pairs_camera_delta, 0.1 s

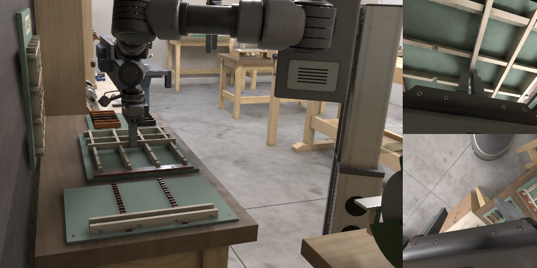R 39 -329 1615, -4 95 30, -21 29 -93, 110. L -203 24 1252, -4 95 30, -32 -30 90, 7. Camera 437, 4 -95 -30

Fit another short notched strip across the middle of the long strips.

R: position x=+0 y=+0 z=+0 rotation rx=+0.0 ry=+0.1 rz=+0.0 | L: position x=+0 y=+8 z=+3 rotation rx=+0.0 ry=-0.1 rz=+0.1 grip=-7
